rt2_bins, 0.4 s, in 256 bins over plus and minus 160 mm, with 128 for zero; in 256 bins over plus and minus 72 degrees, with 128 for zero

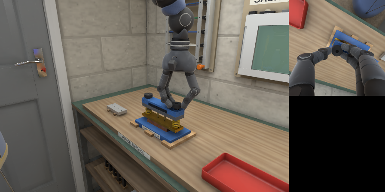R 749 -2 926, -1 0 -100, -67 74 1, 25, tips 0 -26 176, 15 21 178, -15 22 178. Camera 450 -556 1170, 29 90 -34, 95 -32 -2

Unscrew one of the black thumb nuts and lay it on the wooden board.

0 129 129 129 128 128 206 237 128 128 128 128 128 128 128 128 128
